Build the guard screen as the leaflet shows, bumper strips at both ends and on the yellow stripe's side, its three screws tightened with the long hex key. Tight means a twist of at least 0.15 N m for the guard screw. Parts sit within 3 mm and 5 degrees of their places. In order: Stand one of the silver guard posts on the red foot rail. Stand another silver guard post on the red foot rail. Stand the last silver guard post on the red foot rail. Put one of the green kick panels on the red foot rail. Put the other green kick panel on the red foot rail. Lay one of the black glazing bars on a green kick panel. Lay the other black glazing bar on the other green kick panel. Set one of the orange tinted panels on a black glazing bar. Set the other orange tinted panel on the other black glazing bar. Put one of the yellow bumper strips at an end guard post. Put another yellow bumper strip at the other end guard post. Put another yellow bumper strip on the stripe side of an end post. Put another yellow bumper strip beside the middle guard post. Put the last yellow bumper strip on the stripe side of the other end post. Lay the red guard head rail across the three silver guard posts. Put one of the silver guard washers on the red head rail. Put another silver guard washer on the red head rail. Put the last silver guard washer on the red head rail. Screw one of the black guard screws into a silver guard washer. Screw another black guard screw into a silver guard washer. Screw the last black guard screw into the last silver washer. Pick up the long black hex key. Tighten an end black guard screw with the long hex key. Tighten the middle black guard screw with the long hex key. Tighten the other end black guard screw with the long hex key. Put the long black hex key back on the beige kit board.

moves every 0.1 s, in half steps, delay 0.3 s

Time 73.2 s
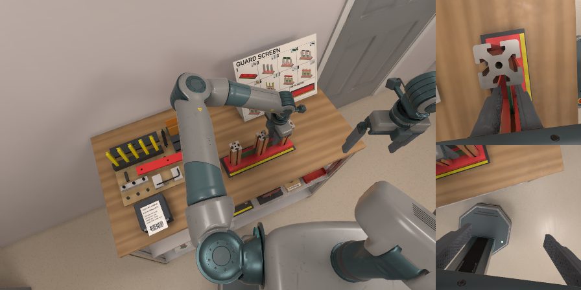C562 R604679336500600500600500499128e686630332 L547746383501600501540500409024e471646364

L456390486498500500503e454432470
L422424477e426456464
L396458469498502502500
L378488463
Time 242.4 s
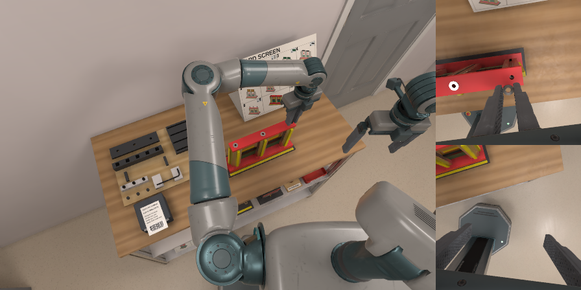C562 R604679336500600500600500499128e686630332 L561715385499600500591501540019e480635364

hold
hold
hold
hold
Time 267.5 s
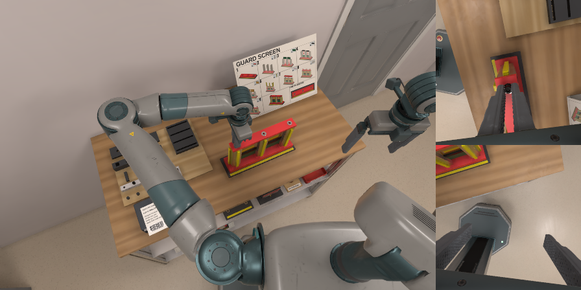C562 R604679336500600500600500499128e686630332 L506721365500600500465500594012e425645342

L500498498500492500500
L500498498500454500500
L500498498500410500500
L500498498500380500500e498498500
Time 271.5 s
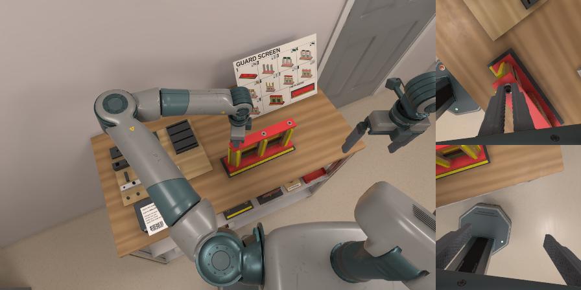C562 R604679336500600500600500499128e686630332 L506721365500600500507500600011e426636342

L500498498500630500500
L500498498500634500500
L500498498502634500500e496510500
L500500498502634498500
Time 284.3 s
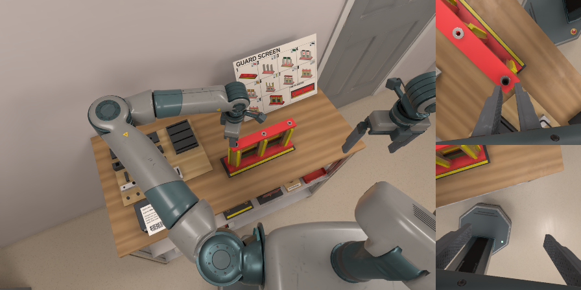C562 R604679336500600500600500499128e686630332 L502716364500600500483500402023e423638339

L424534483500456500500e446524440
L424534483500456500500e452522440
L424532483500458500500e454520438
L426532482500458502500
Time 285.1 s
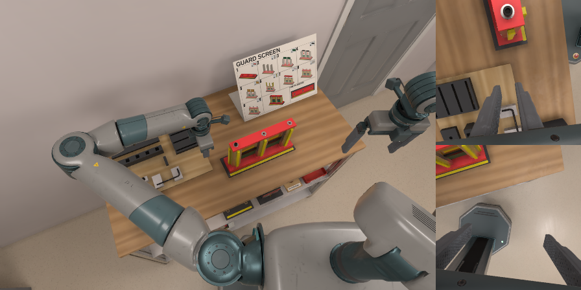C562 R603679336500600500600500499128e686631332 L474727358500600499536499407025e402646317

L424532483500456500500
L426532482502456502500
L426534482502456502500
L426534482500458502500
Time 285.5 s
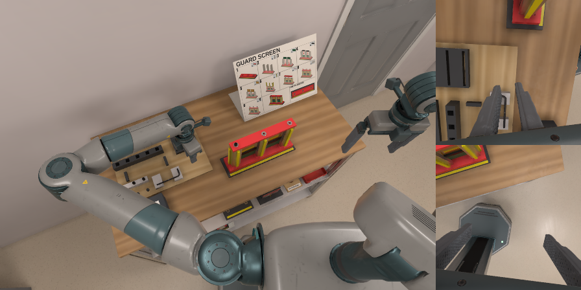C562 R603679336500600500600500499128e686631332 L460733355501600499560499420025e395651305

L426532482500458500500
L426532482500456500500
L426532482500456502500
L426532482500456502500
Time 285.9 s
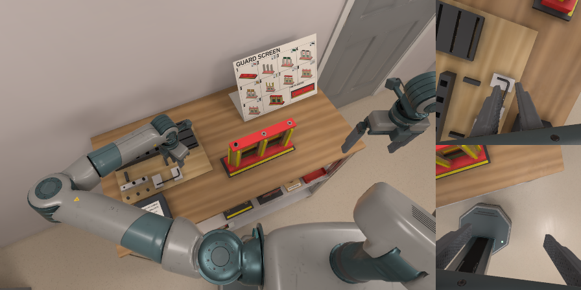C562 R603679336500600500600500499128e686631332 L447740353501600500580499440025e390655293

L426532482500456502500
L426532482502456500500
L426532482502458500500
L426532482500458502500
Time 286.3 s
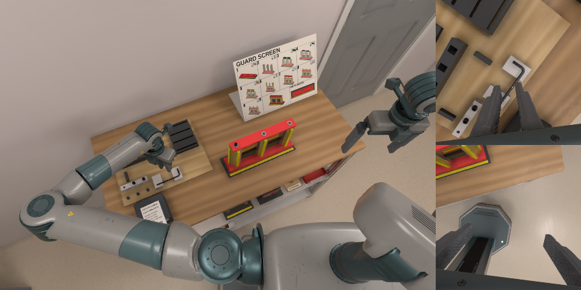C562 R603679336500600500600500499128e686631332 L433746350501600499593499464025e387658282

L426532482500456502500
L426532484500456502500
L434528484502462500500
L450520488502472500500
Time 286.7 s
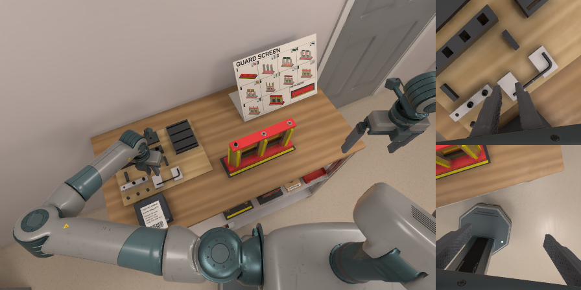C562 R603679336500600500600500499128e686631332 L419752347501600500600499490025e386659274

L470512490500482502500
hold
hold
hold
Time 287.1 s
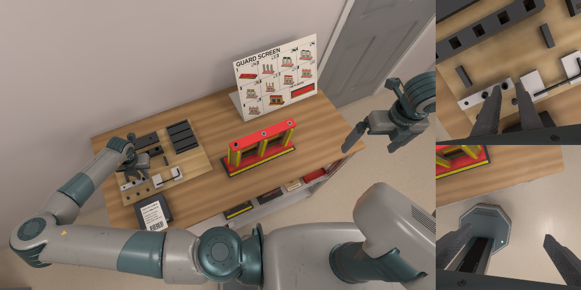C562 R603679336500600500600500499128e686631332 L408758345501600500599499513025e385660268

hold
hold
hold
hold
L504496500
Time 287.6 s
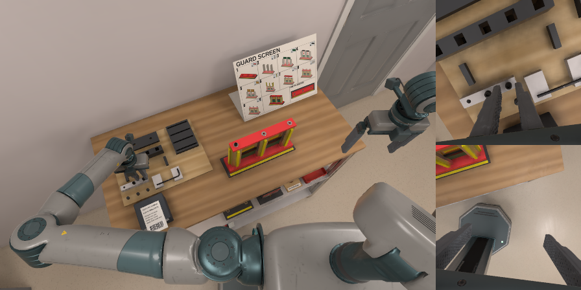C562 R603679336500600500600500499128e686631332 L407758345500600500599500515025e385660268

hold
hold
hold
L502504498
L500514498502500500500
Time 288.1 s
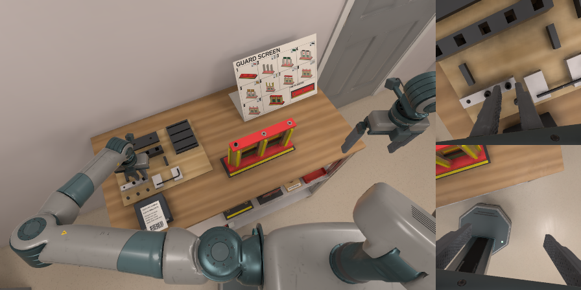C562 R603679336500600500600500499128e686631332 L407758345500600500599500515025e385660268

L500520500
L500522500
L502518498
L502512498
hold
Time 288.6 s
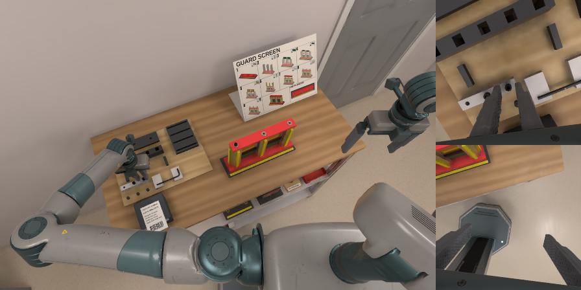C562 R603679336500600500600500499128e686631332 L407760345500600500599500515025e385660269

hold
hold
L502498498500500500475
hold
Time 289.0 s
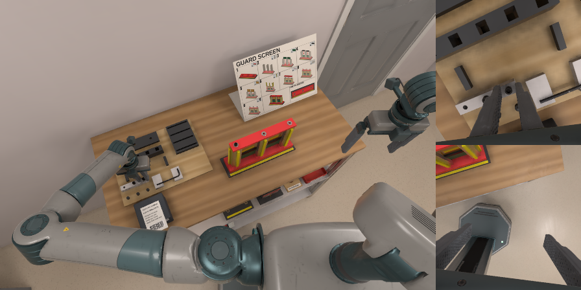C562 R603679336500600500600500499128e686631332 L407763345500600500599500515025e385660270

hold
hold
L502488498
L502474498
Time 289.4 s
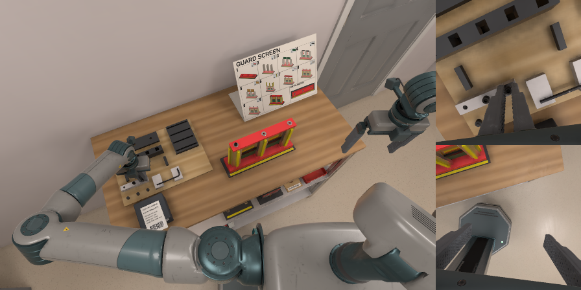C562 R603679336500600500600500499128e686631332 L407763345500600500599500515012e385660270

L502446498
L502414498
L502388498
L502376498
L508372500498498500500
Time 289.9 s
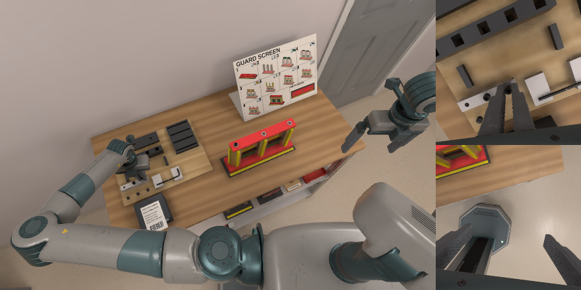C562 R603679336500600500600500499128e686631332 L407759345500600500599500515012e385660268

L520374504498496500500
L544390510498490500500
L574414518500484500500
L602440525500478500500
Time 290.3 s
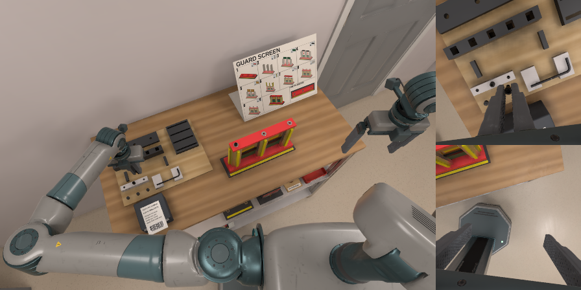C562 R603679336500600500600500499128e686631332 L407738345500600501599500515012e385658263

Re502502500 L618464531498476500500e509478586
L624478533498474498500
L628482535500472498500
L630482533500470500500
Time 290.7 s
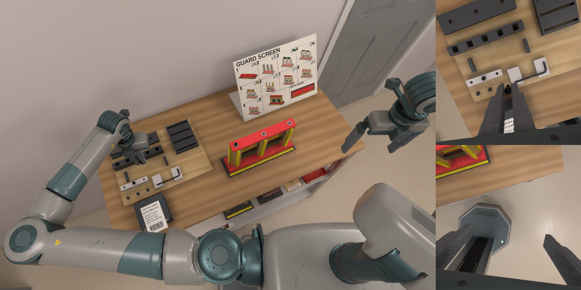C562 R603679336500600500600500499128e686631332 L418722348500600501597500524012e385656269

L626484531500472500500
L626484531500474498500e541470614
L626486531500474498500e547468614
L626486531502472498500e555470614
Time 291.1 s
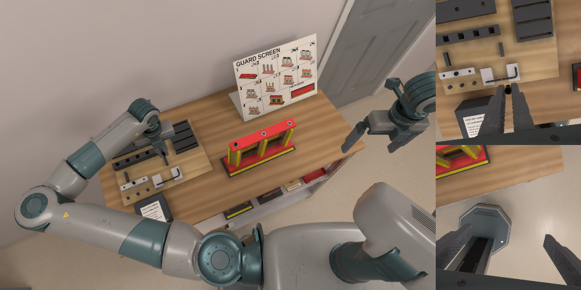C562 R603679336500600500600500499128e686630332 L440719355500600500592500540012e389652287

L624486533502472498500e565470614
L624484533500472500500
L624484533500474500500
L624484531500474498500
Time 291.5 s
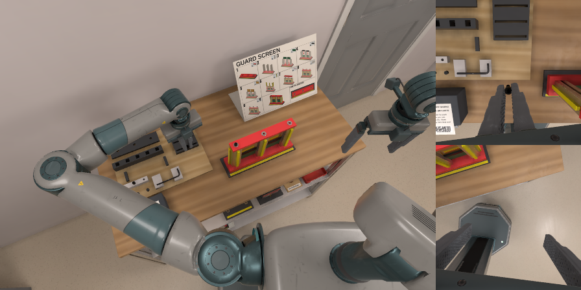C562 R603679336500600500600500499128e686630332 L463716361500600500583500555012e397646307

L624486531502474498500
L624486531502472498500
L624486531502472500500e605476591
L624484533500474500500e607474583
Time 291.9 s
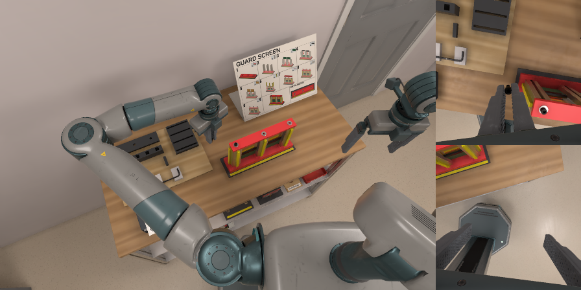C562 R604679336500600500600500499128e686631332 L485714367499600500573500568012e411641327

L624484533500474498500
L622484531502474498500
L622486531502472498500
L622486531502472500500
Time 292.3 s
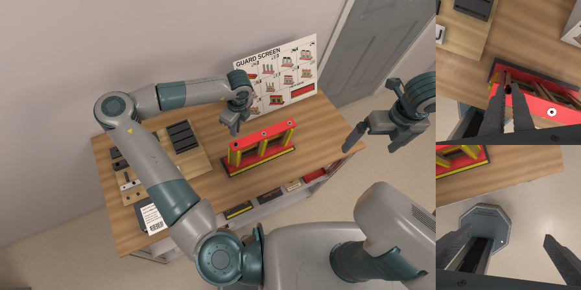C562 R604679336500600500600500499128e686630332 L508712373499600500560500580012e429637344

L622486531500474500500
L622484531502474500500
L622484533502474498500e618488533
L616496531502474498500
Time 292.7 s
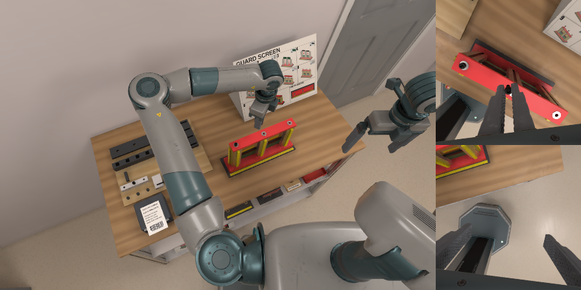C562 R604679336500600500600500499128e686630332 L530709379499600500545500589012e449634355

L606516527502476498500
L580534519502482498500
L546542512502490498500
L516536504
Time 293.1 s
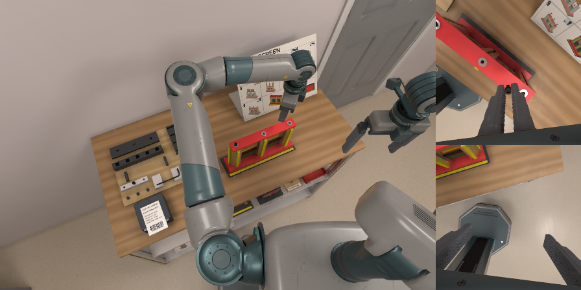C562 R604679336500600500600500499128e686630332 L553707385499600500530501595012e472632362

hold
hold
hold
L498498498
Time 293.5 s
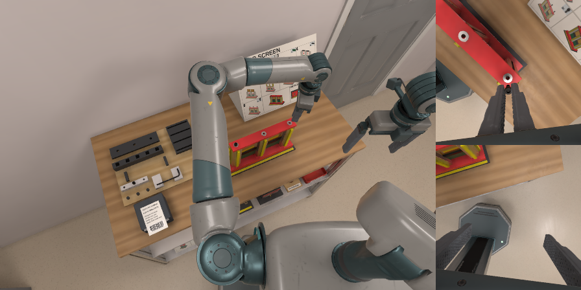C562 R604679336500600500600500499128e686630332 L564714388499600500522500598012e483636364

hold
hold
hold
L494500496
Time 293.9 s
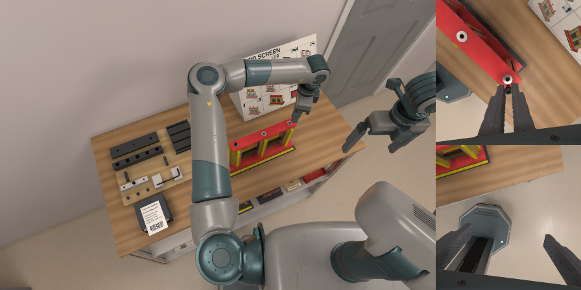C562 R604679336500600500600500499128e686630332 L564715388500600500522500598012e482637365

L494500496
hold
hold
hold
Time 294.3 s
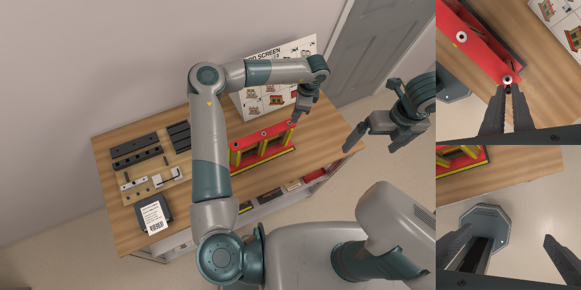C562 R604679336500600500600500499128e686630332 L563715388500600500522500598012e482637365

L494500498500492500500
L492502500500486500500
L488504500500478500500
L486506502500474500500
L488508500500478500500
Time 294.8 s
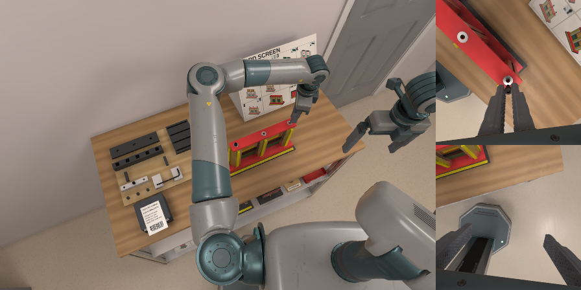C562 R604679336500600500600500499128e686630332 L563715388500600500519500598012e482637364

L492510500
L496510498
L498508498500498500500
L498506496
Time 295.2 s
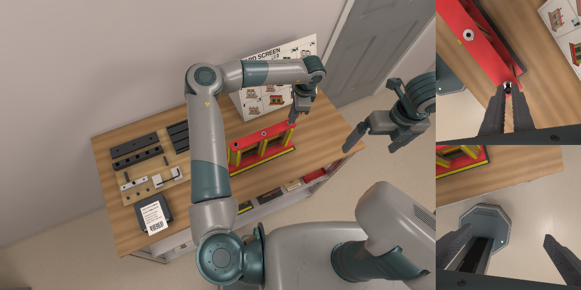C562 R604679336500600500600500499128e686630332 L561717389500600500506500600012e480637364

hold
hold
hold
L498502498
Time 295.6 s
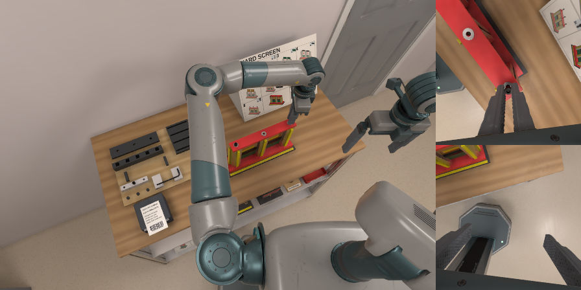C562 R604679336500600500600500499128e686630332 L561719389500600500504500600012e480638365

L498506498
L498508498
L498508498502508500500
L498504498502546500500
L500502498502590498500
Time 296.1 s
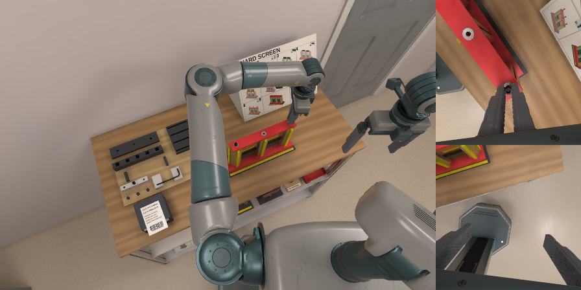C562 R604679336500600500600500499128e686630332 L561719389500600500504500600012e480639365

L498500498500620500500
L498500500500632500500
L498500500500634500500
L500500498500634500500
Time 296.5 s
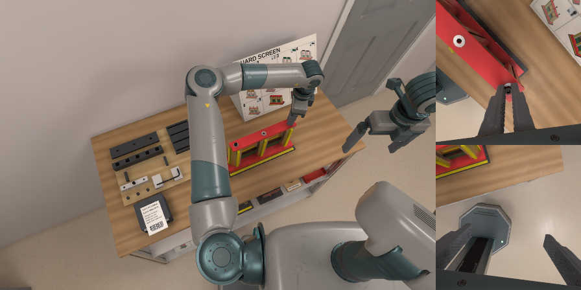C562 R604679336500600500600500499128e686630332 L561721389500600501529500596012e480640365

L498500498500632500500
L498500498500632500500
L498500498500632498500e502510502
L498500498502634498500
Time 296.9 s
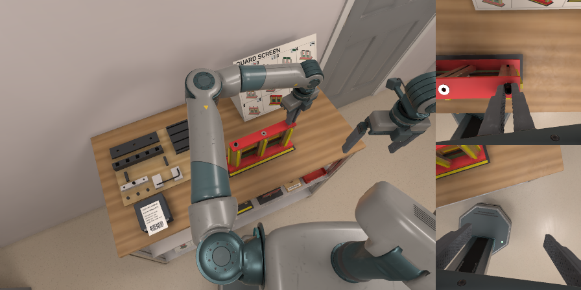C562 R604679336500600500600500499128e686630332 L561721389500600500590500543012e480643365

L498500498502634500500
L498500498502634500500
L498500498500634500500
L498500498500632500500
